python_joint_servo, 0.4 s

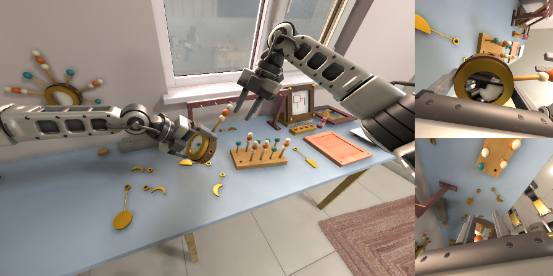R joints 90 18 -66 60 -82 102 -99, 538 -71 266, -12 35 -93, -60 -77 -21, 36. L joints 94 52 -103 115 -84 31 -109, 455 56 180, 29 -71 -65, 9 -65 75, 104. Torso joints 362. Base. Camera 126 7 487, 77 7 -63, 9 -100 0
right.servo_j([1.565, 0.319, -1.145, 1.039, -1.438, 1.779, -1.730])
right.gripper.move(0.036)
left.servo_j([1.645, 0.912, -1.801, 2.009, -1.469, 0.533, -1.911])
left.gripper.move(0.104)
torso.move(0.362)
base.move(0.000, 0.000, 0.000)

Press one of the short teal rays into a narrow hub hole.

right.servo_j([1.514, 0.241, -1.317, 0.957, -1.665, 1.655, -1.913])
left.servo_j([1.655, 0.914, -1.809, 2.011, -1.463, 0.529, -1.442])
left.gripper.move(0.094)
